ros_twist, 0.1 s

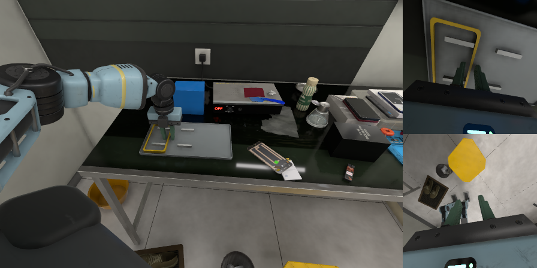R 421 -268 193, 0 1 -100, -1 -100 -1, 38. L 586 449 16, 0 -1 -100, 49 -87 1, 22. Base. Camera 202 46 504, 63 41 -66, 55 -84 0

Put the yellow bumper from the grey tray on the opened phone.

right_twist: {linear: {x: 0.000, y: 0.000, z: 0.000}, angular: {x: 0.00, y: 0.00, z: 0.00}}
right_gripper: {position: 0.038}
left_twist: {linear: {x: 0.000, y: -0.001, z: 0.021}, angular: {x: 0.00, y: 0.00, z: 0.00}}
left_gripper: {position: 0.022}
cmd_vel: {linear: {x: 0.000, y: 0.000}, angular: {z: 0.00}}
